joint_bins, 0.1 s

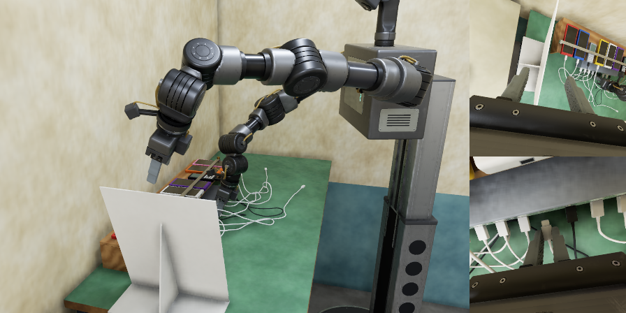R joints 64 -8 -97 44 -60 -31 153, 602 -16 42, 30 -9 -95, -27 -96 0, 15. L joints 106 32 -142 21 -53 68 91, 711 517 423, 33 -36 -87, -27 -92 28, 60. Torso joints 922. Base. Camera 543 1330 732, 0 -94 -33, -100 0 0

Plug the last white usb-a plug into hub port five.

128 129 128 129 128 128 128 0 128 128 128 128 128 128 128 139 128 128 128 128
